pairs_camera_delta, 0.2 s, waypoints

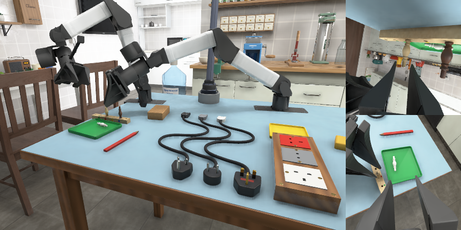R -317 -120 757, 44 81 -39, -59 -7 -80, 40. L -238 -42 788, -79 57 -22, 43 28 -86, 24. Camera 275, -1 -95 -32

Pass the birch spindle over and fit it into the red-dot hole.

R: position x=+0 y=+0 z=+0 rotation rx=+0.0 ry=-0.1 rz=+0.0 | L: position x=+8 y=-10 z=+1 rotation rx=+0.1 ry=+0.0 rz=+0.1 grip=-1
